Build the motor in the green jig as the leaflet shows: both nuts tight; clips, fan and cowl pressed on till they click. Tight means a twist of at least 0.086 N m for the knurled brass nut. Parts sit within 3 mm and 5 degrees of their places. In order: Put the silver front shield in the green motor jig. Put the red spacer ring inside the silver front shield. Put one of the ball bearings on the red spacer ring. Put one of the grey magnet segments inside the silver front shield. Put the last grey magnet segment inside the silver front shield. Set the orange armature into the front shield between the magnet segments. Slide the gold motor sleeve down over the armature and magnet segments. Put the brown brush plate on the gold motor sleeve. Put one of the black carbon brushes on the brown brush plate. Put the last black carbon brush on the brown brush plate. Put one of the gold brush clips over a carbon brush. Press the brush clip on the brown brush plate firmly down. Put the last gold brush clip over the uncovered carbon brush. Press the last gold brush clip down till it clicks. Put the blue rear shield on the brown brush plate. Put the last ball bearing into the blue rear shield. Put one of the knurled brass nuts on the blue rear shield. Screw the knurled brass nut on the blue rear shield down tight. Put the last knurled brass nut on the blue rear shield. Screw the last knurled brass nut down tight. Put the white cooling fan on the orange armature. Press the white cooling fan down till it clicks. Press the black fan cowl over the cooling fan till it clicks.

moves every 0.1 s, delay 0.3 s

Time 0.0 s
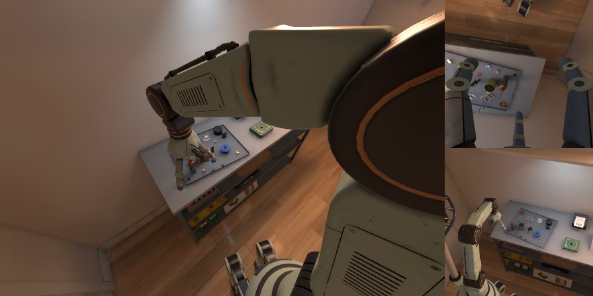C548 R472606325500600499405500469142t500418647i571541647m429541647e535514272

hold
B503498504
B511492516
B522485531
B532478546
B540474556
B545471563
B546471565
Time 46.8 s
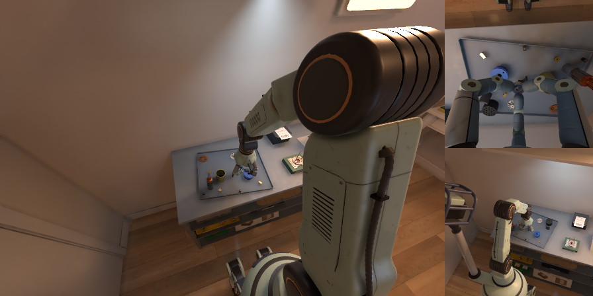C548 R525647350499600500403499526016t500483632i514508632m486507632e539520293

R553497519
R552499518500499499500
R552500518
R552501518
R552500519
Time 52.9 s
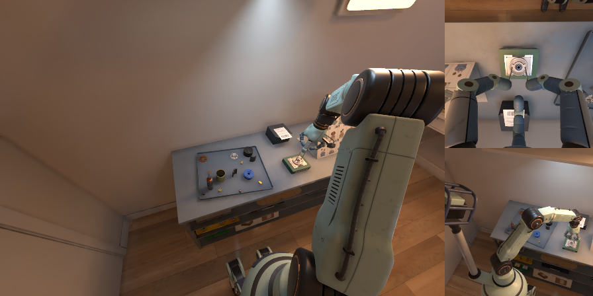C548 R606643379500600500402500522027t500478633i518510632m481511633e572536312

Rt500450509i542524509m459524509
Rt500461501i534520501m466520501
hold
hold
Rm497501499
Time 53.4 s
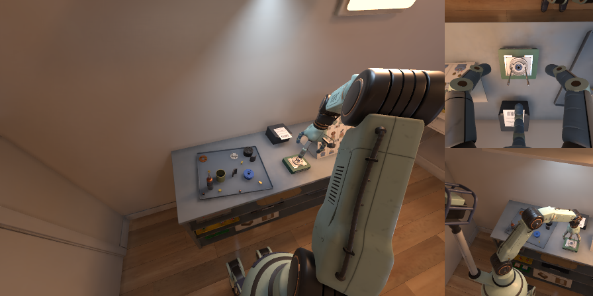C548 R606643379500600500402500522118t500431649i558533649m443533650e572536312

R499499500t500504500i497498499m503498499
R494493499500502500500t500515499i490494499m510494499
R487487498500503500500t500512499
R471488495500505500500t500509499i491495499m509495499
R455492493500507500500t500505500i490494500m510495500
R446496492500508500500t500505500i489494500m510494500
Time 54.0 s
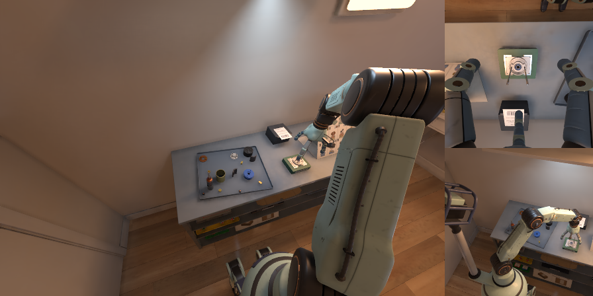C548 R604642379500600500403500523135t500424647i566538647m434538647e571535311

R444498492500508500500t500505500i489493500m510494500
R445500491500508501500t500506500i489494500m510494500
R445500491500508501500t500507500i489494500m510494500
R445500491500508501500t500508500i489494500m510494500
R445500491500508501500t500509500i490494500m510494500
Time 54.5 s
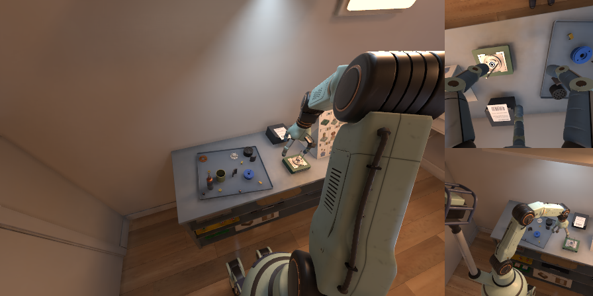C548 R581638375501600500406501535103t500437646i550529646m450529647e560528305

R445500491500508501500t500509500i490494500m510494500
R445501492500508501500t500509500i490494500m510494500
R444503492500508501500t500512500i490494500m511494500
R446507491500507501500t500512500i490494500m511494500
R447514491500507501500t500512500i490494500m511494500
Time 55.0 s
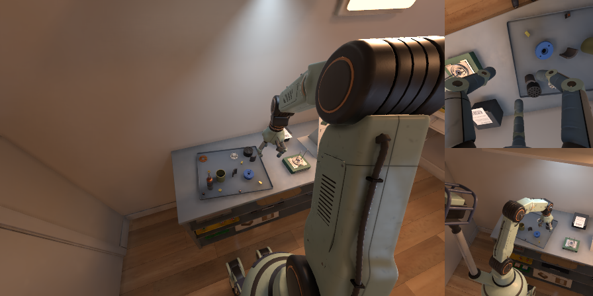C548 R551638370501600500413500549072t500449647i534520646m464520647e548523300

R452522493500508501500t500512500i490494500m511494500
R460533494499508501500t500512500i496498500m505497500
R470542496500508501500t500512500i496498500m504497500
R484539498500506501500t500506500i499499500
R494529499500503501500t500505498i490494496m510494496
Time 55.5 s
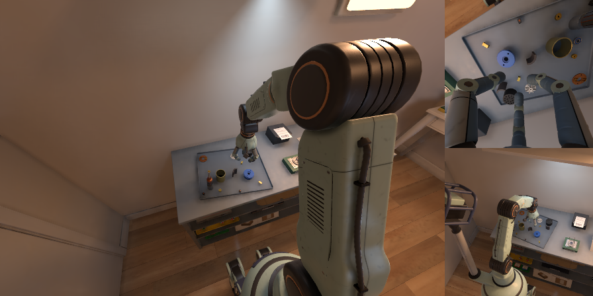C548 R523644365501600500421500561036t500467647i520511647m480512647e538525300

R499516499t500503500i499499500m501500500
Rt500506498i494496497m507496497
Rt500501501i503502502m497502502
Rt500502499i497498499m503498498
Rt500500502i504502502m496503502
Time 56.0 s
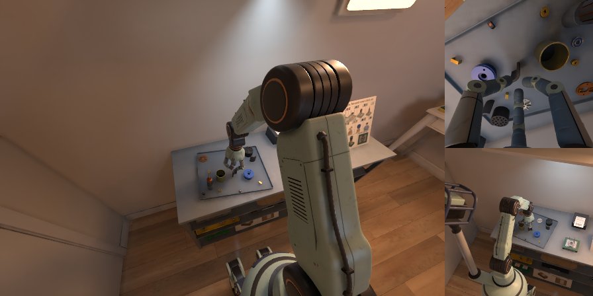C548 R514661363500600500427500568016t500479646i512507645m488507645e532533309

Rt500500501m497502501
Rt500500501i503502501
hold
hold
R500508500
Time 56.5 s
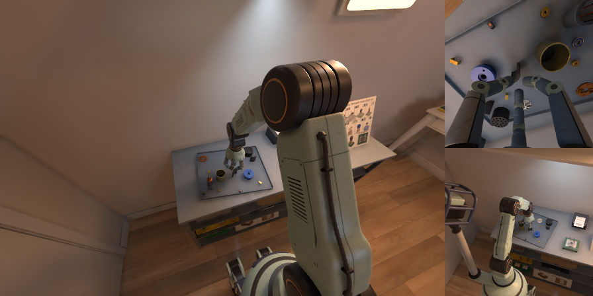C548 R514661363500600500427500568018t500482647i515508646m486508646e532533309

R500515499
R500516499
R500512500
R500506500
hold
hold
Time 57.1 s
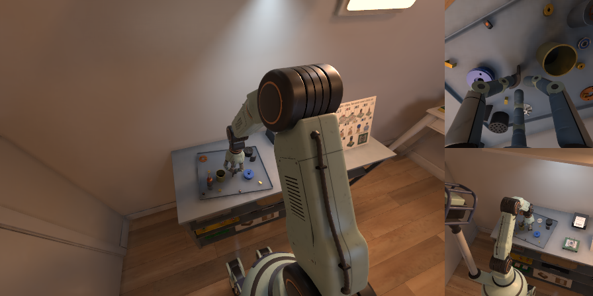C548 R514666363500600500427500568019t500482647i515509646m485509647e531535311

hold
Rt500505500i496498500m504497500
hold
Rt500505500i496498500m504497500
Rt500505500i496498500m505497500
Rt500505500i496498500m505498500
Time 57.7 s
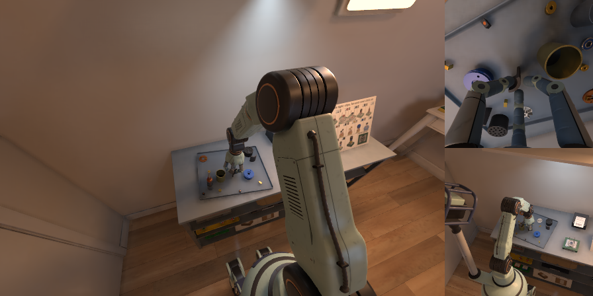C548 R514667363500600500427500568018t500483647i515508646m486508647e531536312

Rt500501500i496497500m503499500
Rt500503498i497498498m503498498
Rt500506496i494496495m507495495
Rt500507496m507495495
Ri495496497m506495496
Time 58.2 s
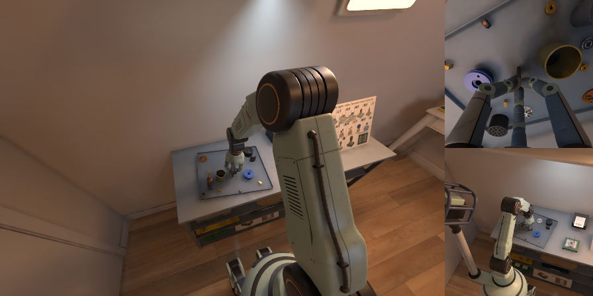C548 R514667363500600500427500568007t500489648i510506647m491506648e531536312

R500497500m504495497
R500492500i496496498
R501488500
R501487500
R500490500
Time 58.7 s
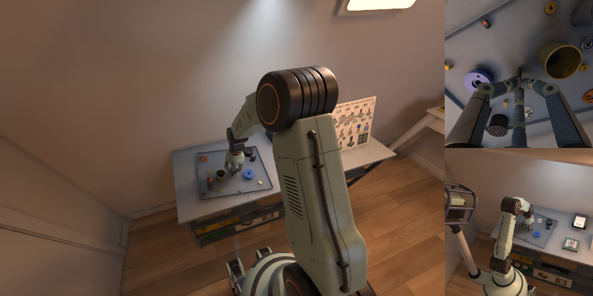C548 R514667363500600500427500568004t500489646i508506646m492505646e531536312

hold
hold
hold
R501489500500502500500
R503477500500504500500
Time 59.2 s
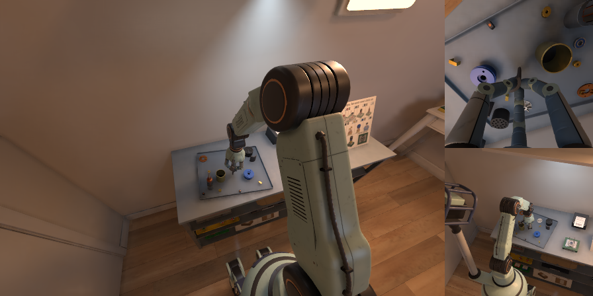C548 R514662363500600500427500568004t500489646i508506646m492505646e532533309

R509464502500505500500
R516455504500506500500i497495498m503494497
R527455506500507500500
R536461508500507500500
R544469510499507499500
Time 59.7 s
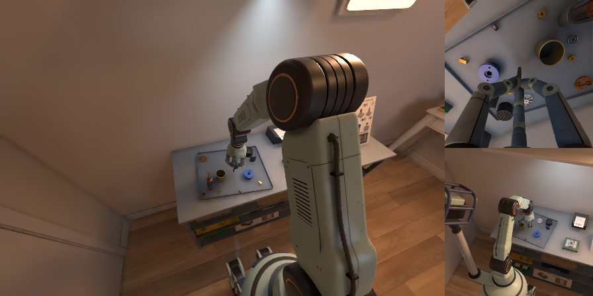C548 R516653363500600500430500571004t500489646i508506646m492505646e534528304

R548477511499507499500
R551484512500507500500
R554489512500507500500
R554495512500507499500
R554498512500507499500
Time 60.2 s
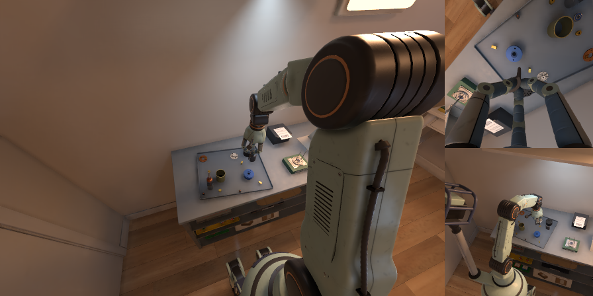C548 R536633368500600500440500580004t500489647i508505646m492505646e543522296

R554499512500507499500
R554500512500508499500
R554500512500508499500
R555500513500507499500
R554503512500507499500
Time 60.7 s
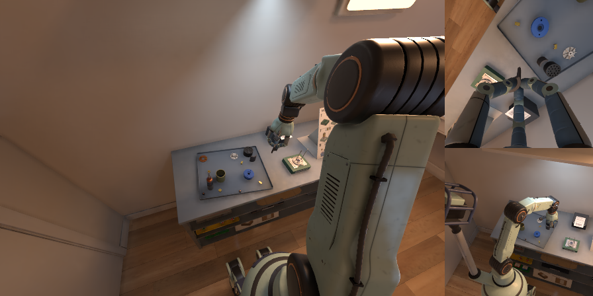C548 R565630375499600500451500587004t500489647i508505646m492505646e553524301

R552508512500507499500
R544520510501507499500
R534532508501507499500t500507497i498495498m503495498
R519541504
R505542501
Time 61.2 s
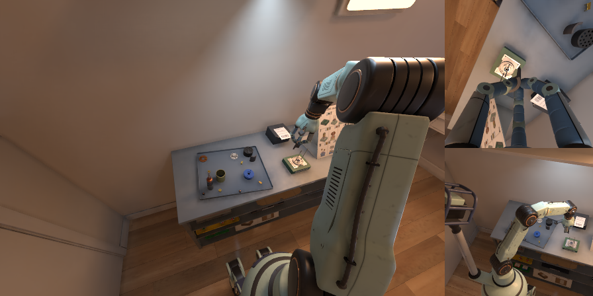C548 R595632382499600499464500593004t500489647i508505646m492505646e566532309

R500535500
R499526500
R499513500
R499504500500500500500
hold
